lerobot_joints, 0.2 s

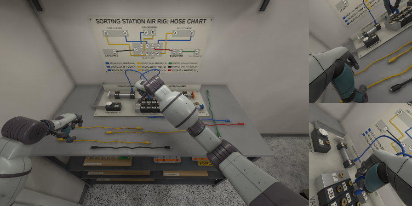R joints 46 13 -43 97 15 -67 5, 761 70 110, 36 -9 -93, 75 63 23, 0, tips 19 49 152, 35 71 156, 8 62 152. L joints -7 41 17 131 38 -76 15, 477 416 88, 5 0 -100, -100 1 -5, 35, tips 23 -20 140, 23 -96 141, 9 -54 93. Torso joints 562. Base. Head 0 45. Camera 119 0 665, 71 0 -71, 0 -100 0
{"right_j1.pos": 46.5, "right_j2.pos": 13.4, "right_j3.pos": -43.2, "right_j4.pos": 97.0, "right_j5.pos": 14.6, "right_j6.pos": -66.6, "right_j7.pos": 5.0, "right_grip.pos": 0, "right_thumb_x.pos": 18.5, "right_thumb_y.pos": 49.4, "right_thumb_z.pos": 152.3, "right_index_x.pos": 34.9, "right_index_y.pos": 71.3, "right_index_z.pos": 156.2, "right_middle_x.pos": 7.7, "right_middle_y.pos": 61.6, "right_middle_z.pos": 152.2, "left_j1.pos": -7.1, "left_j2.pos": 40.8, "left_j3.pos": 16.5, "left_j4.pos": 130.6, "left_j5.pos": 37.7, "left_j6.pos": -75.7, "left_j7.pos": 15.3, "left_grip.pos": 30, "left_thumb_x.pos": 23.3, "left_thumb_y.pos": -19.5, "left_thumb_z.pos": 140.0, "left_index_x.pos": 23.0, "left_index_y.pos": -96.2, "left_index_z.pos": 141.3, "left_middle_x.pos": 8.7, "left_middle_y.pos": -54.3, "left_middle_z.pos": 92.7, "t1.pos": 561.6, "forward.pos": 0.0, "left.pos": 0.0, "turn_left.pos": 0.0, "pan.pos": -0.1, "tilt.pos": 45.0}

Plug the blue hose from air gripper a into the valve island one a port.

{"right_j1.pos": 44.5, "right_j2.pos": 13.9, "right_j3.pos": -42.6, "right_j4.pos": 98.2, "right_j5.pos": 13.7, "right_j6.pos": -63.6, "right_j7.pos": 6.0, "right_grip.pos": 0, "right_thumb_x.pos": 23.7, "right_thumb_y.pos": 70.6, "right_thumb_z.pos": 144.4, "right_index_x.pos": 31.0, "right_index_y.pos": 55.4, "right_index_z.pos": 150.4, "right_middle_x.pos": 7.4, "right_middle_y.pos": 55.4, "right_middle_z.pos": 149.0, "left_j1.pos": -7.1, "left_j2.pos": 40.8, "left_j3.pos": 16.5, "left_j4.pos": 130.6, "left_j5.pos": 37.8, "left_j6.pos": -75.7, "left_j7.pos": 15.3, "left_grip.pos": 30, "left_thumb_x.pos": 23.3, "left_thumb_y.pos": -19.5, "left_thumb_z.pos": 140.0, "left_index_x.pos": 22.9, "left_index_y.pos": -96.1, "left_index_z.pos": 141.2, "left_middle_x.pos": 8.7, "left_middle_y.pos": -54.0, "left_middle_z.pos": 93.0, "t1.pos": 561.6, "forward.pos": 0.0, "left.pos": 0.0, "turn_left.pos": 0.0, "pan.pos": 0.0, "tilt.pos": 45.0}
